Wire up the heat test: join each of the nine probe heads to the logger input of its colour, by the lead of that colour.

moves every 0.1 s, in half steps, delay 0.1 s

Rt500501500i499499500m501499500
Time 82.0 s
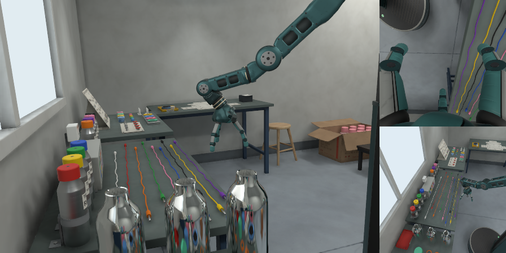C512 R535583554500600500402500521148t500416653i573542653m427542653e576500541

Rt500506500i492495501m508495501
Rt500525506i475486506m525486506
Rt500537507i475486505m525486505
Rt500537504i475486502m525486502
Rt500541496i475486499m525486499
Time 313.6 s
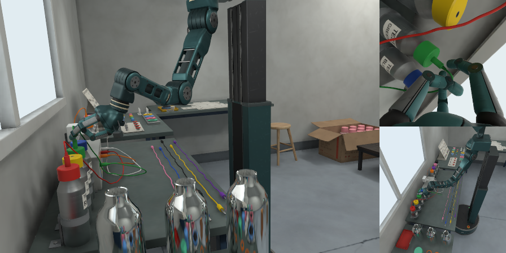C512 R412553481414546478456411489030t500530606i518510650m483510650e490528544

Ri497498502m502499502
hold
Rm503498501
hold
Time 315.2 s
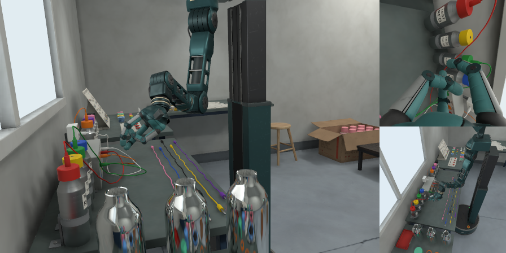C512 R457563479438569462425461554027t500530607i516509652m485509653e508541564

R577542495469526435500
R575546496475526434500
R571550499479528433500
R567556500485530432500
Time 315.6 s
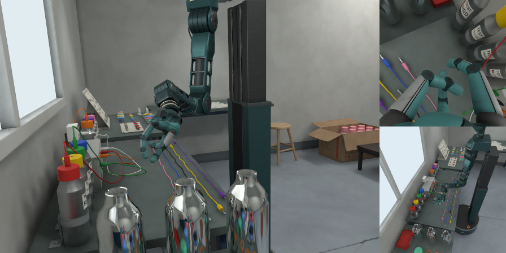C512 R472572478463582457429505570027t500530607i516509652m485509653e511542570

R564560502491530432500
R560564503496530433500
R554568503498530437500
R541570499501526451500
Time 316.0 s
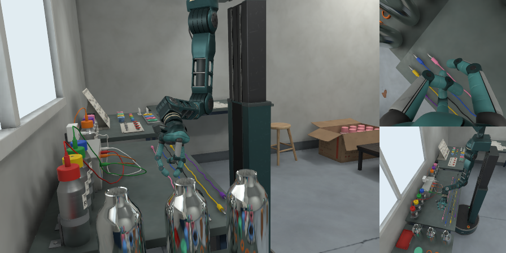C512 R488587478500590456463541583027t500530607i516509652m485509653e513544576

R530568497502518465500
R517554494502510481500
R507536496501504494500
R502518498
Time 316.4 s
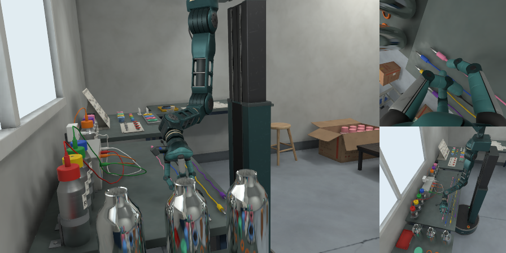C512 R493598477511589456478545587027t500530607i516509652m485509653e513543575

R502508500
R500502498500500500500
R500500500
hold
hold
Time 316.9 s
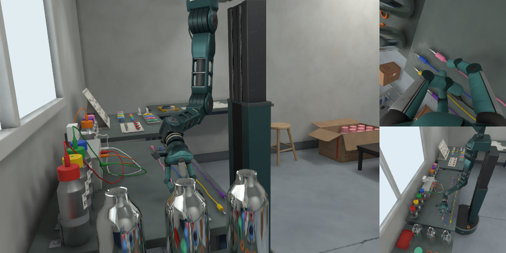C512 R493599477511589456478545587027t500530607i516509652m485509653e513543574

hold
hold
R505512487
R512524473
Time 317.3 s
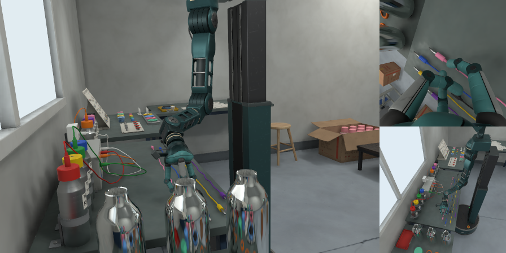C512 R493600476511589456478545587027t500530607i516509652m485509653e513543573

R512528471498502500500
R507526478
R503522485
R502518491
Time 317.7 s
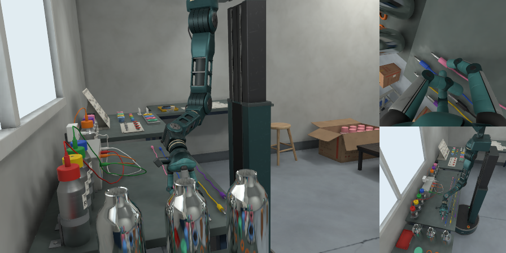C512 R495605471511589456479546586027t500530607i516509652m485509653e511542569

R501516496
R502512498
R500506498
R500504500
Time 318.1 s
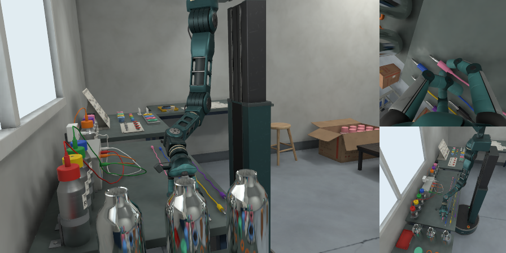C512 R495608470511589455479546586027t500530607i516509652m485509653e510542567

Rm499501500
Rm498501500
Ri500500501m497502500
hold
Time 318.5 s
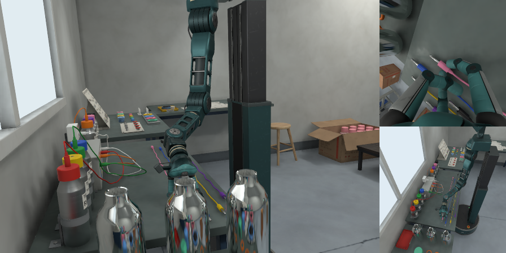C512 R495608470511589455479546586026t500530607i515509652m485509652e510542567

Ri501501502m497502501
Ri492495500m508495500
R502504502i480488487m519489491
Rm517490490
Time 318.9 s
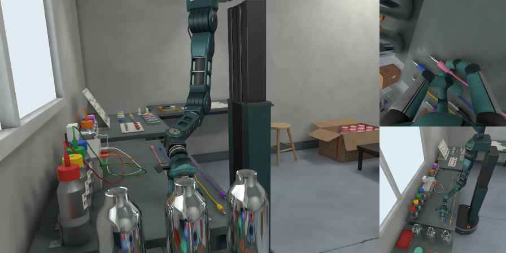C512 R495608470511589455479546586023t500530607i512507653m486508653e510542567

Ri483491488m515492491
Ri485492490m514493492
Ri486493491
Ri486493491m514493492
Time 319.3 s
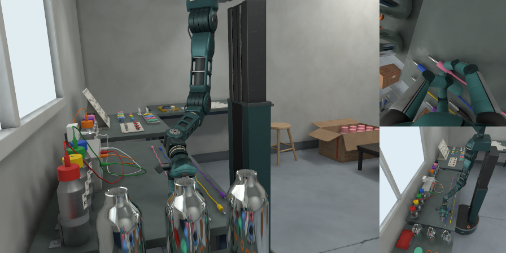C512 R495609470511589455479546586021t500530607i510506651m487508652e510542567

hold
hold
hold
hold
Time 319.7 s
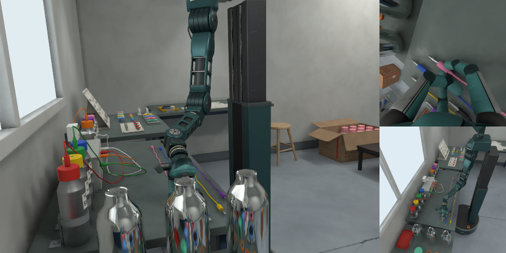C512 R495609470511589455479546586021t500530607i510506651m487508652e510542567

R498480500
R497456503500500498500
R490430510495504495500
R480414523492510492500
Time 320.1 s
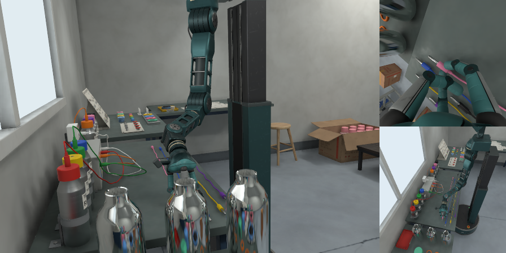C512 R494600470512588454481547586021t500530607i510506651m486508652e512543570

R466398540489518486500
R454394553486522483500
R447396565484526483500
R442402572484528485500
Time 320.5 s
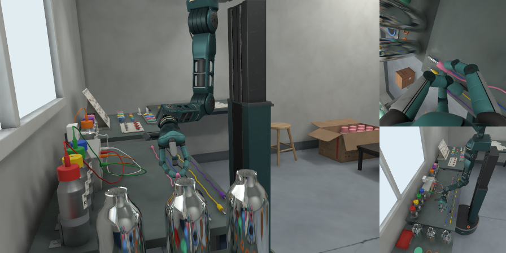C512 R485578481513581443499557582021t500530607i510506651m486508652e516544582

R439412579487528488500
R434418584492530492500
R432432591497534497500
R427444598500538500500
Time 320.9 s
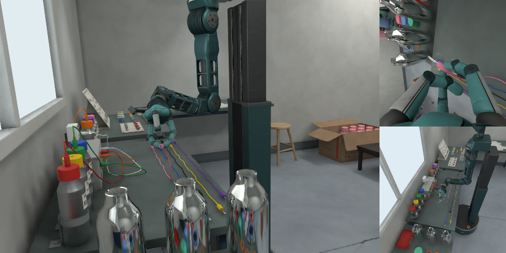C512 R472560499504577436521562576021t500530607i510506651m486508652e523544589

R426460602502542500500
R425474607506546499500
R424486609508550498500
R424498611508552498500
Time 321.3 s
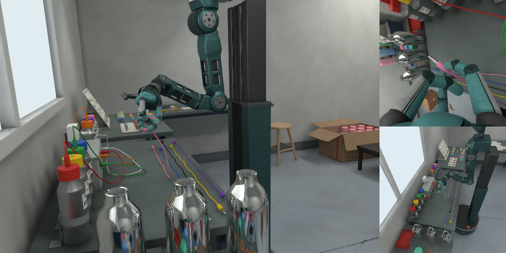C512 R456554522484578440545560566021t500530607i510506651m486508652e531543590

R428508612506554499500
R429516614507554496500
R431524613507554496500
R430534612507552496500
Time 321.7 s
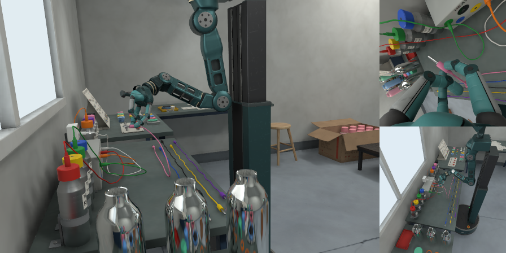C512 R441556546465581453569556546021t500530607i510506651m486508652e535543587

R433550607507550492500
R432564599506546490500
R434580582506538489500
R438592563504530489500
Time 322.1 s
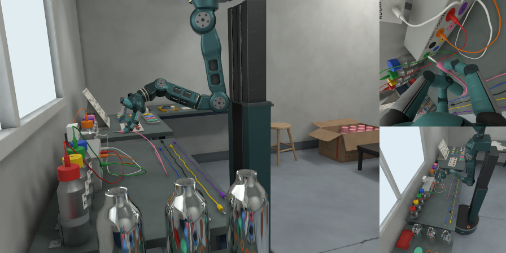C512 R429566566458584466582551525021t500530607i510506651m486508652e533543585

R451592537502520491500
R465582516503512493500
R480562502503506497500
R491540498
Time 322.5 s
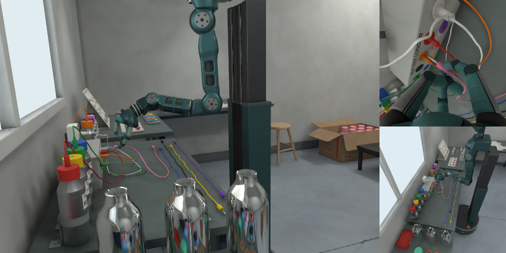C512 R420586573460587473588545514021t500530607i510506651m486508652e525544585

R497520497502502500500
R498508498
hold
R500502500
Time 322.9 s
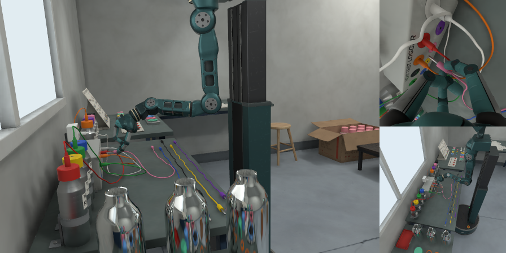C512 R420588572460588474588545514021t500530607i510506651m486508652e524544585

hold
hold
hold
R498520500
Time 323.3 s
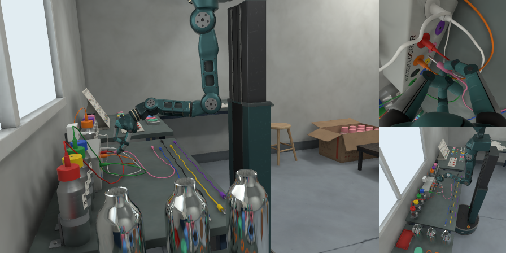C512 R420588572460588474588545514021t500530607i510506651m486508652e524544585

R496538499
R492546493
R492546490500502500500
R492538490500504500500
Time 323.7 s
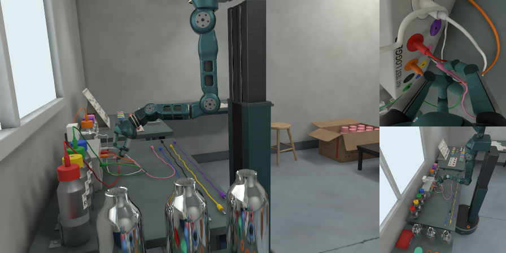C512 R418597571460588474589544513021t500530607i510506651m486508652e522544585

R490524490
R486512493
R484504493
R485500495
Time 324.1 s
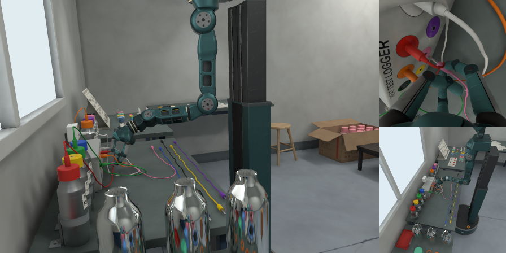C512 R416601570460588474589544512021t500530607i510506651m486508652e520544585

R487498497
R489498498
R489498496
hold
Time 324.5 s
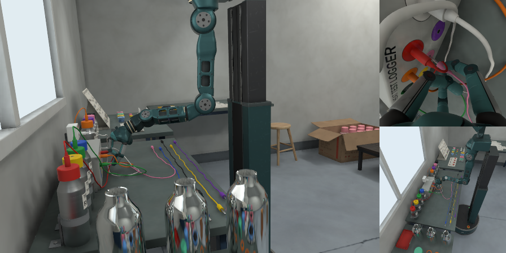C512 R413601569460588474589544513021t500530607i510506651m486508652e517544585

R496500499
hold
hold
R496498499
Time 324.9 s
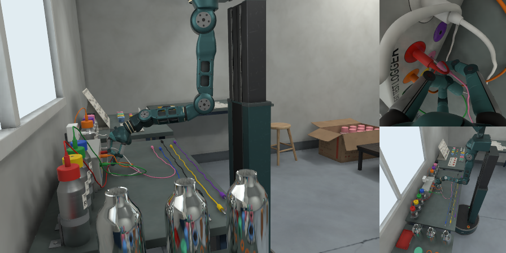C512 R413601569459588474589545513021t500530607i510506651m486508652e516544585

R491498498
R489500496
R487500497
R485498497
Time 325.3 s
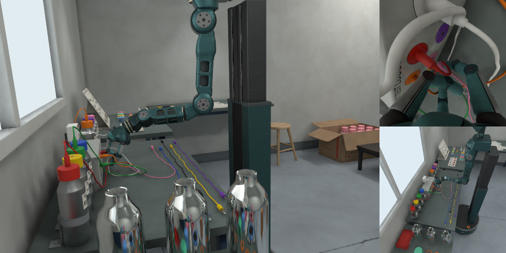C512 R411601568460588474589544513021t500530607i510506651m486508652e515544585

R483498496
hold
R489498498500502500500
hold
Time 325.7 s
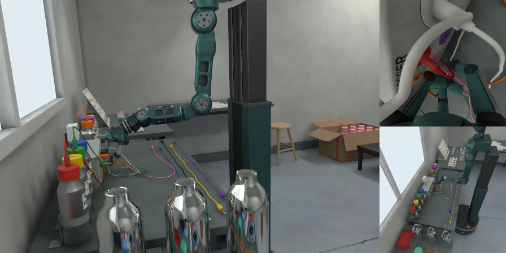C512 R410601568460588475589544512022t500530607i510506650m486508652e513544585

hold
Ri504502499m498501500
Ri510506499m496502500
Rm496503500
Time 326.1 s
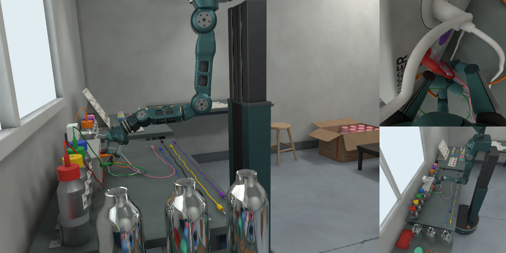C512 R409600568460588475589544512026t500530607i513507649m484509652e513544585

R498500498i510506499
Ri501501502m501499500
Ri497498503
Rm503498500
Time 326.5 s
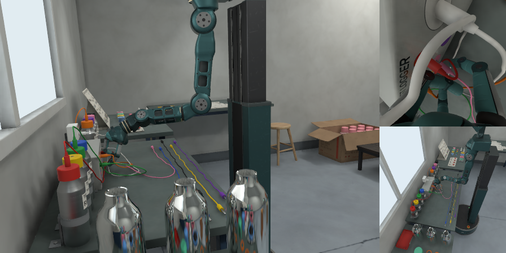C512 R409600568459588475589544512032t500530607i519511651m482510652e513544585

hold
hold
hold
R513502503500496500500
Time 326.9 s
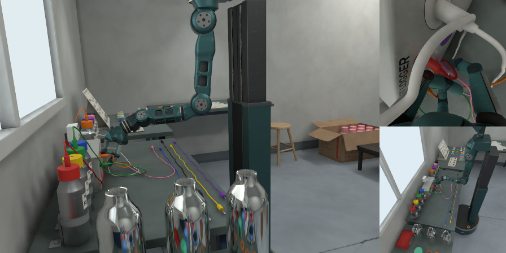C512 R409600568459588475589544512028t500530607i516509652m484509652e513544585

R526502505500494500500
R526504505
R517506504
R509504502
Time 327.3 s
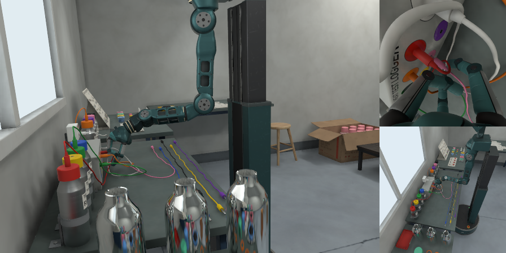C512 R414601569460588474588544514028t500530607i516509652m485509652e517544585

hold
R500500500
hold
Ri491495500m510494499
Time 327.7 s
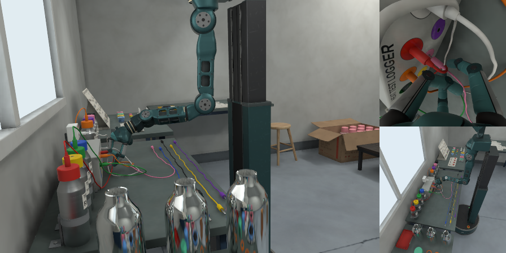C512 R414601569460588474588544514027t500530607i516509652m485509652e517544586

Ri488493498m512493498
Rm510494498
Rm512493495
Rm515491493
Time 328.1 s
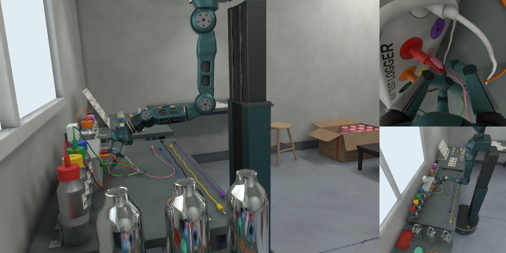C512 R414601569460588474588544514020t500530607i512507654m490506653e517544586

hold
hold
Rt500500499
hold
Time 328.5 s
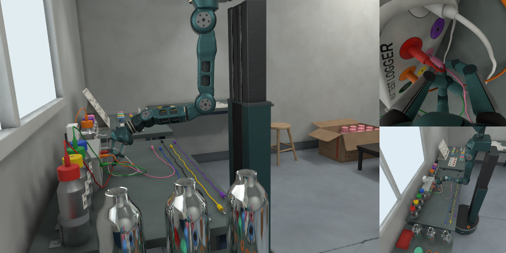C512 R415601569460588474588544514019t500530606i513507654m492505653e517544586

hold
R493500497t500500501
R489500498t500500501
R485498495
R478498495
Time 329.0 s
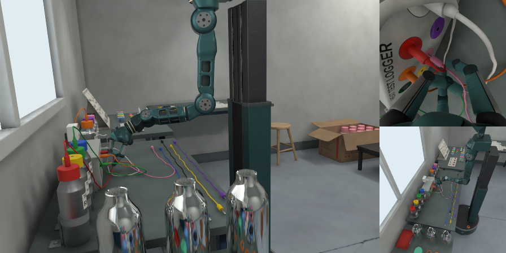C512 R414601569461588474589544515019t500530607i513508654m493504653e517544585

R472498494
R470498494
R466496493t500500499
R463496492
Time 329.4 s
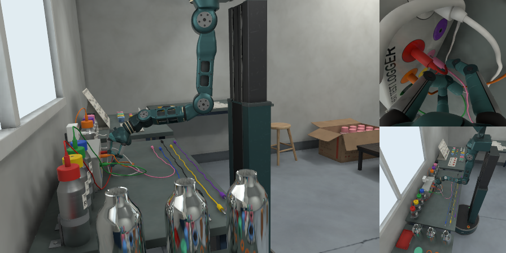C512 R412601568462588474589543515020t500530607i514508654m492505653e514544586

R466498493
hold
hold
Rt500500501
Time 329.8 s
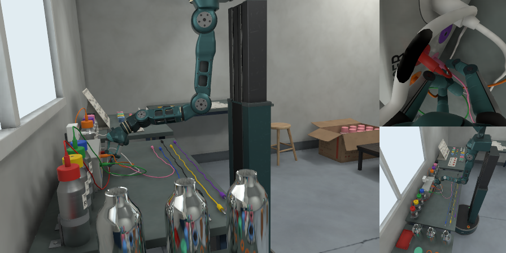C512 R410601567461588474589543515020t500530606i514508654m492505653e512544585

R483498498
R490498500
R497498503
R500500502
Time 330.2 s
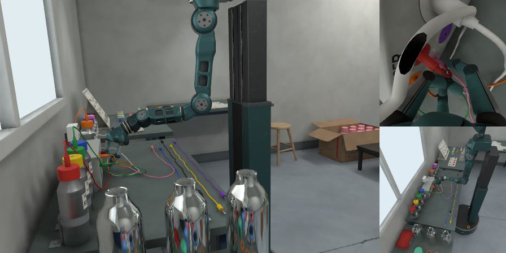C512 R411601567461588473589544515020t500530607i514508654m492505653e513544585

R505500503t500500499
R505500503500500502500
hold
hold
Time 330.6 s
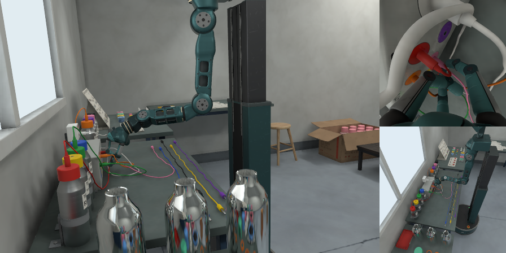C512 R411601568460588474588545515020t500530606i514508655m492504653e514544585

Ri502501498m499501498
Rt500500501m491505499
Rm490506499
Rm490506499
R500500500m495503501
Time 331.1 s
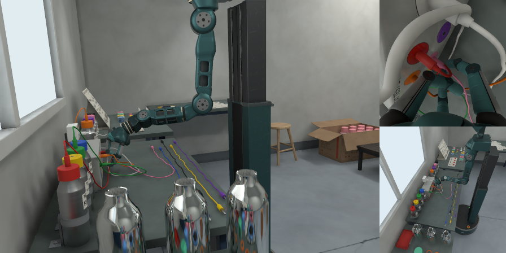C512 R411601568460588474588545515027t500530607i516509653m485509652e515544586

Rm500500501
Rm502499501
hold
hold
hold
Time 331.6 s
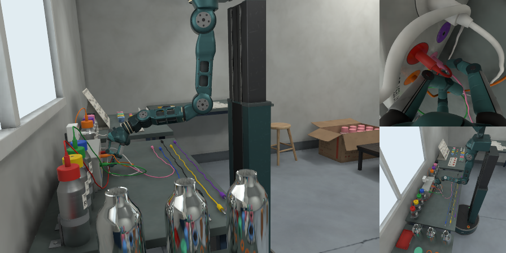C512 R411601568460588474588545515028t500530607i516509653m484509653e515544585

R507480505504498501500
R517458511511494504500
R526442517526486509500
R534436523546480514500
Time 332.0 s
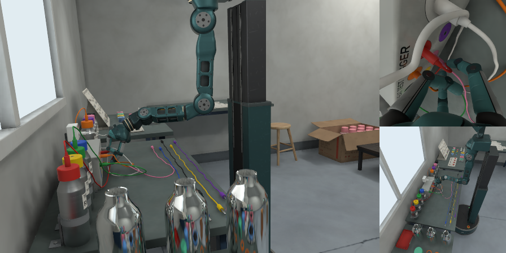C512 R413595570459588478587545520028t500530607i517510653m484509653e519544585

R537438529561476517500
R534442534569474518500
R529446537573472515500
R523450540572474513500
